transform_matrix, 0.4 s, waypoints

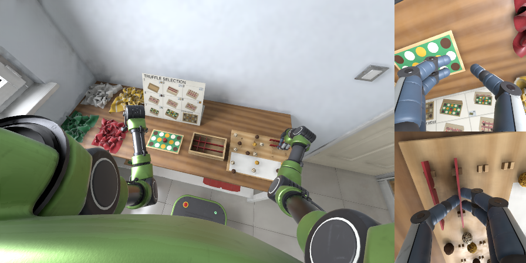R 600 -417 834, -11 0 -99, -99 -1 11, 0, tips 0 -8 144, 12 7 146, -12 7 146. L 453 449 943, 0 0 -100, 39 92 0, 32, tips 0 25 145, 12 -24 146, -12 -24 147. Base. Camera 98 15 1709, 48 12 -87, 23 -97 0
right matrix: 0.009 -0.994 -0.105 0.600 -1.000 -0.009 -0.001 -0.417 0.000 0.105 -0.994 0.834; gripper: 0.000; thumb: 0.000 -0.008 0.144; index: 0.012 0.007 0.146; middle: -0.012 0.007 0.146
left matrix: -0.919 0.393 -0.002 0.453 0.393 0.919 0.000 0.449 0.002 -0.001 -1.000 0.943; gripper: 0.032; thumb: 0.000 0.025 0.145; index: 0.012 -0.024 0.146; middle: -0.012 -0.024 0.147
base: 0.000 0.000 0.000

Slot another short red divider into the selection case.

right matrix: 0.009 -0.994 -0.106 0.599 -1.000 -0.009 -0.001 -0.411 0.000 0.106 -0.994 0.879; thumb: 0.000 0.000 0.141; index: 0.012 -0.001 0.143; middle: -0.012 0.001 0.143
left matrix: -0.918 0.396 0.001 0.453 0.396 0.918 0.000 0.449 -0.001 0.001 -1.000 0.942; gripper: 0.031; thumb: 0.000 0.024 0.145; index: 0.012 -0.023 0.146
base: 0.000 0.000 0.001
